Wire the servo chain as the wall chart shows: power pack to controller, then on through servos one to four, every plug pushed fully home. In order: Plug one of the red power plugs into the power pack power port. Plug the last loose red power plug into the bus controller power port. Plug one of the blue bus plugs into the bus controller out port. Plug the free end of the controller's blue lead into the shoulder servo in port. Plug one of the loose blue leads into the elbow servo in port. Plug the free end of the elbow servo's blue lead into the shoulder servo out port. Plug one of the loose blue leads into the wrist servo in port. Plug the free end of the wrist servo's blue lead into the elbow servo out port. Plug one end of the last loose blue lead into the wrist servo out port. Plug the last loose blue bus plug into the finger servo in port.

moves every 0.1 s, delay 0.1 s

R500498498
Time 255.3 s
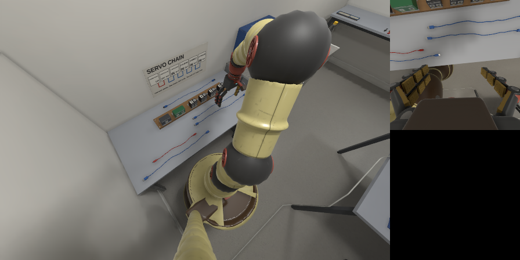C562 R551657390500600500583500556132e539531302

B501497500
B502488500
B504475500
B506463500
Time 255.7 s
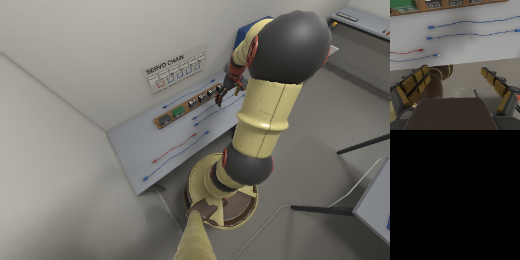C562 R552656390500600500583500556132e539531302

B508453500
B510446500
B511440500
B511437500
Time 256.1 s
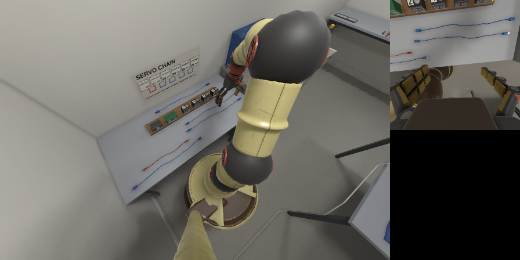C562 R551657390500600500583500556132e537531300

B511436501
B511438500
B510443500
B509451500
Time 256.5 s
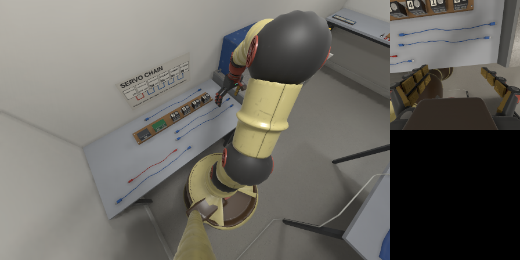C562 R551657389499600500583501556132e536531299

R497498497 B507460500
B505471500
B503484500
hold
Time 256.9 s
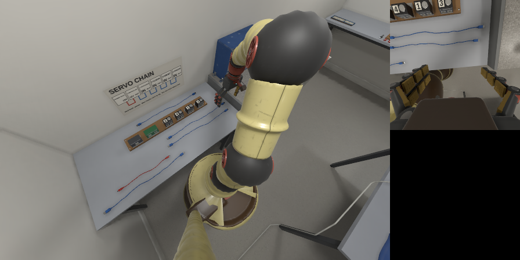C562 R550657388499600500583501556132e537531300

hold
hold
hold
hold
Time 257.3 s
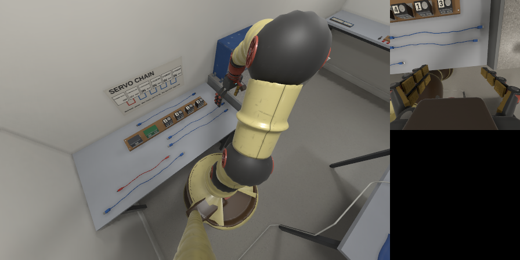C562 R551657390500600500583500556132e539531302

hold
hold
hold
hold
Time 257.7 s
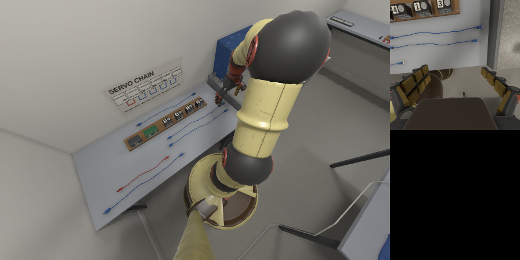C562 R551657390499600500583500556132e539531302

hold
R491501492500498500460
R481505484500495500460
R468508475500491500460
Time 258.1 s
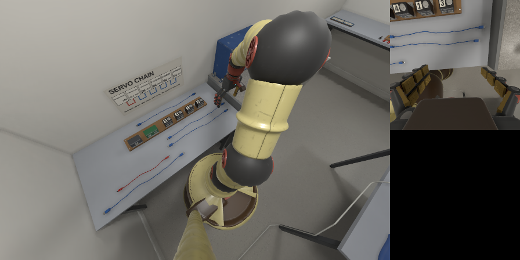C562 R547659386500600500581500558132e537531299

R459510469500488500500
R454512465500487500460
R453514463500486501460
R452514463500486502460
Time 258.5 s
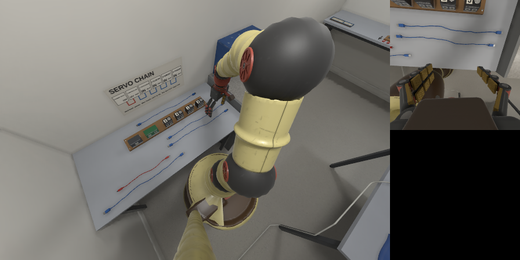C562 R531663375501600500571499571113e534529293

R452514463500486502460
R452514463500486501460
R452514463499486501460
R452514463499486502460
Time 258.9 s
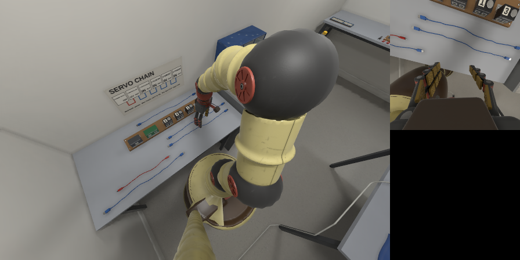C562 R508671357501600501552499585071e530529285

R452514464499486502461
R453514464499486502500
R453514464499486502500
R452514463499486502500
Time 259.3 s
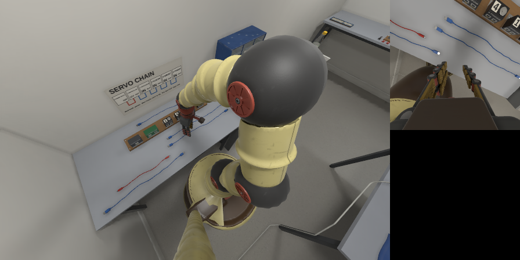C562 R490677344501600501536499593039e528530284

R452514463499486502500
R452514464499487502500
R452514464499487502500
R452514464499486502500
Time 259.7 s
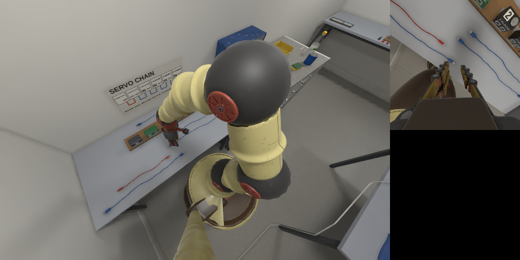C562 R467684326501600501514499599032e517532286

R452514464499486502500
R452514464498486502500
R452514464498486502500
R452514464499486502500
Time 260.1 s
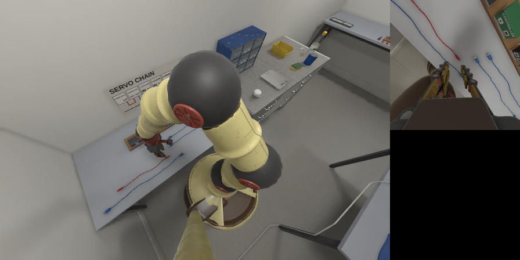C562 R449690312501600501496499600032e507535286

R452514464499486502500
R452513464499486502500
R452513464498486501500
R452514464498486501500
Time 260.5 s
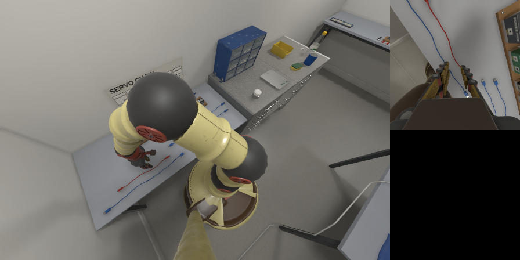C562 R428696297500600501475499597032e491541283

R452514464499486501500
R451514464499486502500
R452513464499487502500
R457512467499488501500
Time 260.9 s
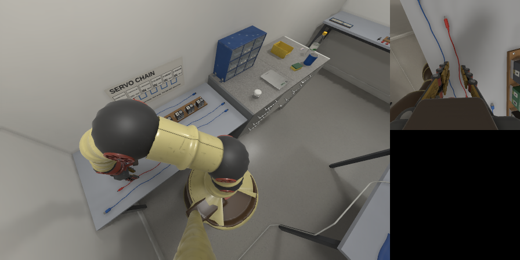C562 R408703281501600500456500590032e475550278

R463510472499489501500
R474507481499492502500
R484503489499495502500
R494500495
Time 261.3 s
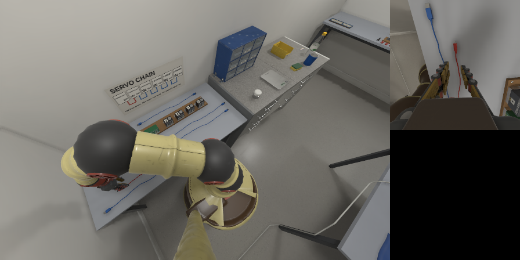C562 R395708271500600500444500583032e465558272

hold
R501498500
hold
hold
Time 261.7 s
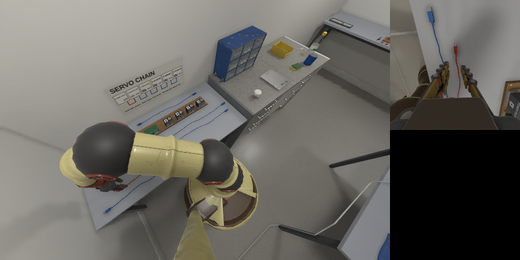C562 R393708270499600500443500582032e463559272

hold
hold
R502497500
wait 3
R495507497500499500500
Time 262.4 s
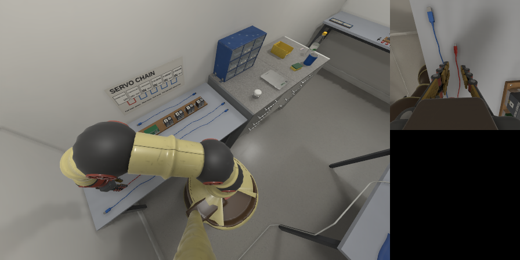C562 R393708270499600499443500582032e463559272

R489518494500497500500
R486529492501497500500
R487533493501497500500
R493528496500498500500
